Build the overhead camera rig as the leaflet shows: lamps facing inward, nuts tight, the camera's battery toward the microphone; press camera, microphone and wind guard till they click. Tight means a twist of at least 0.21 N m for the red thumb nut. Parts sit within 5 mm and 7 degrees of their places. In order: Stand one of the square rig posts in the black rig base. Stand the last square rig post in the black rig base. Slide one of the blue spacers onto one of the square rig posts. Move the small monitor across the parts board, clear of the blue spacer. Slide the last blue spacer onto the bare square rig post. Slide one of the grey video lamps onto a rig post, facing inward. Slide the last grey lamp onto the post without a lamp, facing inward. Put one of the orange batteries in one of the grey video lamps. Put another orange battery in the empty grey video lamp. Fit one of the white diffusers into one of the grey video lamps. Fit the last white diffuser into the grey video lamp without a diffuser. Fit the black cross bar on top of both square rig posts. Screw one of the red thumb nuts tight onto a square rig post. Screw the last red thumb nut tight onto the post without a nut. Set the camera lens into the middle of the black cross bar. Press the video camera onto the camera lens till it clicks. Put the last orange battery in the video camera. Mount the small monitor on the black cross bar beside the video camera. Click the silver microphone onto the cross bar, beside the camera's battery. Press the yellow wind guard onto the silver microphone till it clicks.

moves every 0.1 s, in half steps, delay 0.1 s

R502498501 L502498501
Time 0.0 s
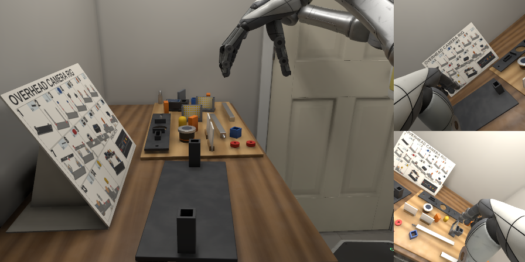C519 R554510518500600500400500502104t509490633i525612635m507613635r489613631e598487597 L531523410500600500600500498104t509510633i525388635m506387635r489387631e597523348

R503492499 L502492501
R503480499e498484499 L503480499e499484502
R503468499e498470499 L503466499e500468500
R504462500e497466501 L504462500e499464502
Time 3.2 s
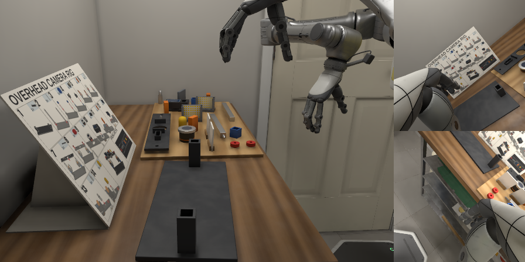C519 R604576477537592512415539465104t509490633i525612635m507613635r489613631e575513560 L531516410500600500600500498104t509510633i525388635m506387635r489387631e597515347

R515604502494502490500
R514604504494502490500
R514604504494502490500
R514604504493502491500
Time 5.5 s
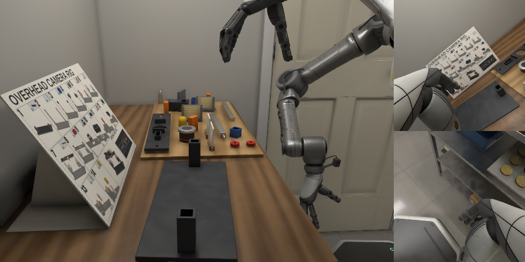C519 R613655480562578498426558465104t509490633i525612635m507613635r489613631e598560567 L531516410500600500600500498104t509510633i525388635m506387635r489387631e597515348

R502498501
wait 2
Re523520509
Re557550522
Re581566524
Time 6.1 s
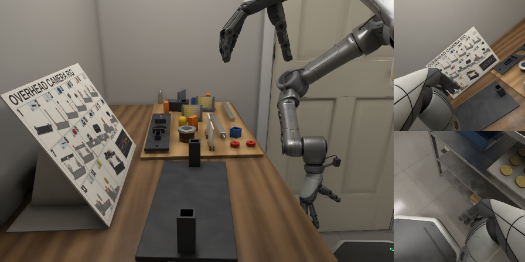C519 R613655480563578498426558465104t509490633i525612635m507613635r489613631e604565570 L531516410500600500600500498104t509510633i525388635m506387635r489387631e597515348

Re590570516
R502500501e595568505
Re596566494
Re598564483
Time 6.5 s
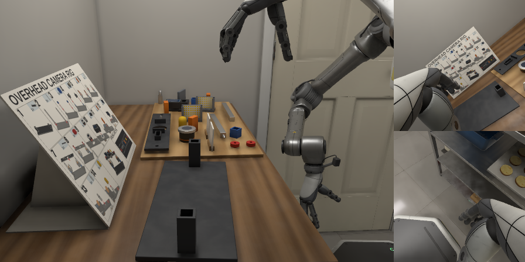C519 R613655480563578498426558465104t509490633i525612635m506613635r489613631e624580571 L531516410500600500600500498104t509510633i525388635m506387635r489387631e597515347

Re597560473
Re597556462
Re597550450
Re594546439
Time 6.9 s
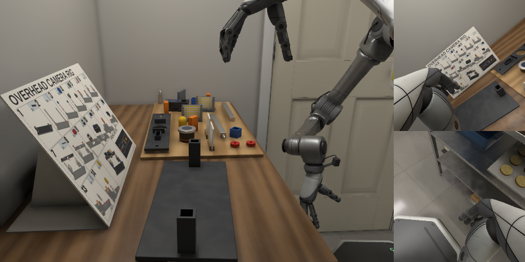C519 R613655480563578497426558465104t509490633i525612635m506613635r489613631e646592564 L531516410500600500600500498104t509510633i525388635m506387635r489387631e597515348

Re590540430
Re578530430
hold
Re512504484
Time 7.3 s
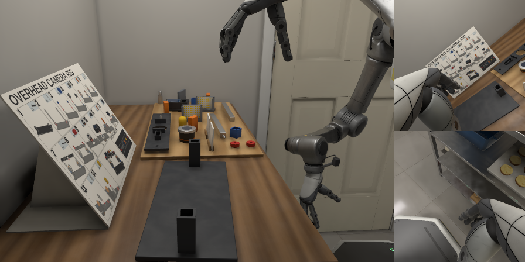C519 R613655480563578497426558465104t509490633i525612635m507613635r489613631e661598552 L531516410500600500600500498104t509510633i525388635m506387635r489387631e597515348

hold
hold
R502498501
B501499497
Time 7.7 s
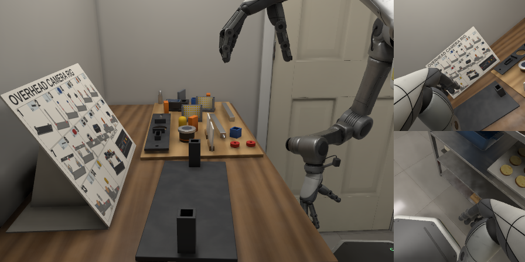C519 R613655480562578498426558465104t509490633i525612635m507613635r489613631e662598552 L531516410500600500600500498104t509510633i525388635m506387635r489387631e597515348

B505496487
B510492473
L498500508 B515488460
B519484448
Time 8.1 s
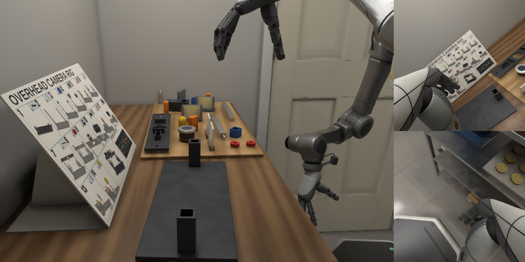C519 R610655486562578494424558470104t509490633i525612635m507613635r489613631e664598557 L525516421500600500600500492104t509510633i525388635m506387635r489387631e583515359

B522480438
B524478432
B525477428
B525477427
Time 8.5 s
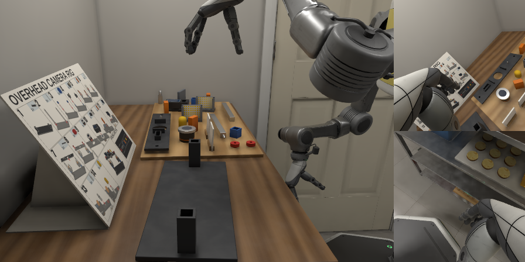C519 R605655510560578482420558485104t509490633i525612635m507613635r489613631e671598570 L509516463500600500596500473104t509510633i525388635m506387635r489387631e553515392

B525478429
B523479434
B520482443
B516486454
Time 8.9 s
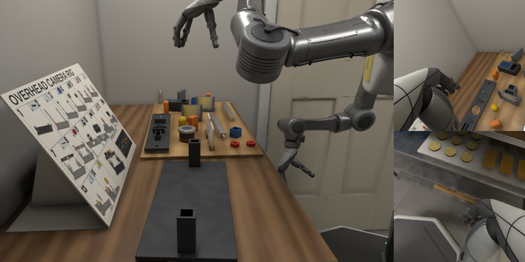C519 R605655539554578469418558503104t509490633i525612635m507613635r489613631e681598580 L500516515501600500588499452104t509510633i525388635m506387635r489387631e530515429

B512490466
B507494480
hold
hold
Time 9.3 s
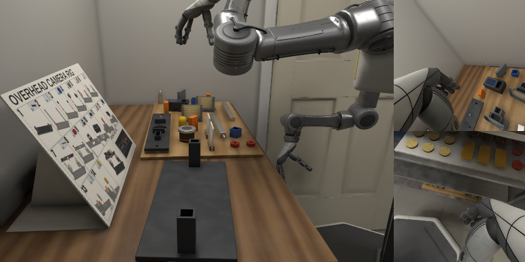C519 R606655548552578465419558509104t509490633i525612635m507613635r489613631e686598584 L500516531500600499584499446104t509510633i525388635m506387635r489387631e524515443

hold
hold
hold
hold
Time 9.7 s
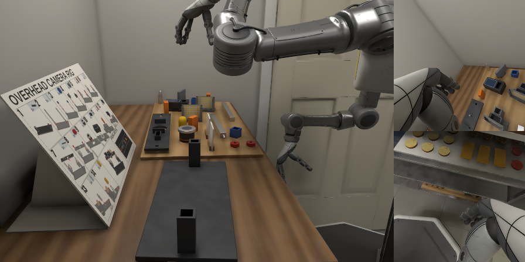C519 R606655548552578466419558509104t509490633i525612635m507613635r489613631e685598584 L500516530500600500585500447104t509510633i525388635m506387635r489387631e524515443

hold
hold
hold
Lr499517501
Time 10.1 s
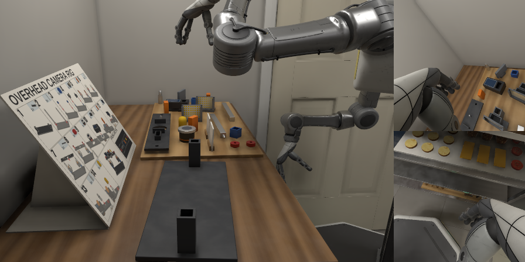C519 R606655547552578466419558509104t509490633i525612635m507613635r489613631e685598584 L500516530500600500585500447104t509510633i525388635m506387635r489387631e524515443

Lr499546491
Li501500500r500565460
Lr501548443
Lr502520454
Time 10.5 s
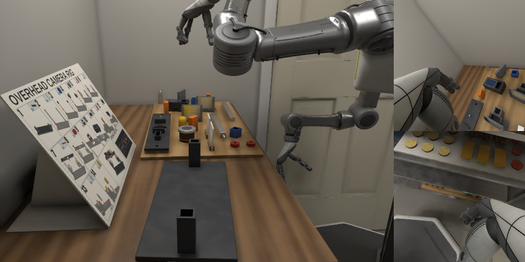C519 R606655547552578466419558509104t509490633i525612635m507613635r489613631e685598584 L500516530500600500585500447104t509510633i526388635m506387635r488455593e524515443

hold
Lr501500494
hold
Le500476488
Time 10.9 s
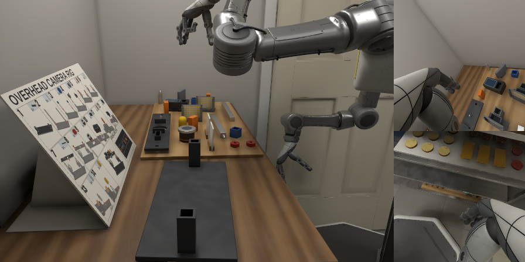C519 R606655547552578466419558509104t509490633i525612635m507613635r489613631e685598584 L500516530500600500585500447104t509510633i526388635m506387635r490457572e524515443

Le503446467
Le506428457
Re497500501 Le509430461
Le511432469
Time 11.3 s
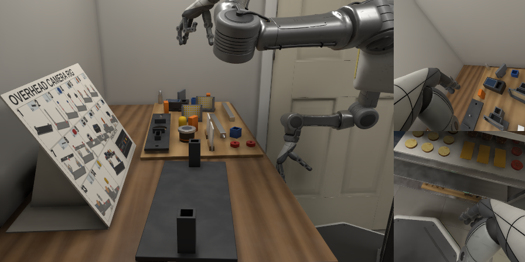C519 R606655547552578466419558509104t509490633i525612635m507613635r489613631e685598584 L500516530500600499585499447104t509510633i526388635m506387635r490457572e525502435

Le510448476
hold
hold
hold
